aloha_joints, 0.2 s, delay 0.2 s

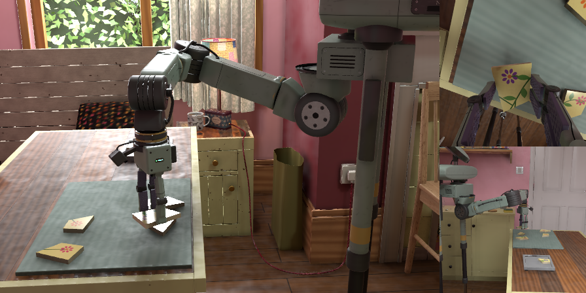R joints 5 107 -86 111 -73 87 59, 504 363 832, 0 0 -100, 73 -68 0, 57. Torso joints 559. Base. Camera 37 1240 1279, 33 -90 -30, -94 -34 -1
[0.082, 1.867, -1.509, 1.933, -1.274, 1.521, 1.034, 0.48, 0.559, 0.000, 0.000, 0.000]

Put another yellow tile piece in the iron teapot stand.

[0.423, 1.786, -1.422, 2.070, -1.312, 1.597, 0.284, 0.43, 0.560, 0.000, 0.000, 0.000]
